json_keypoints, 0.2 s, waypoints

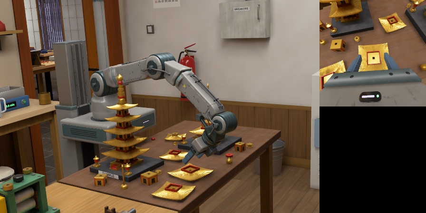R 564 -109 72, -69 14 -71, 20 98 0, 67. Base. Camera 1372 -1443 631, -56 80 -22, 82 57 -6
{"arm": {"points": [646.5, -126.4, 157.7, 555.1, -152.2, 72.3, 572.7, -66.7, 72.3]}, "base": [0.0, 0.0, 0.000]}

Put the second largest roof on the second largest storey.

{"arm": {"points": [640.8, -124.6, 148.7, 549.5, -150.3, 63.2, 567.1, -64.8, 63.3]}, "base": [0.1, 0.0, 0.000]}
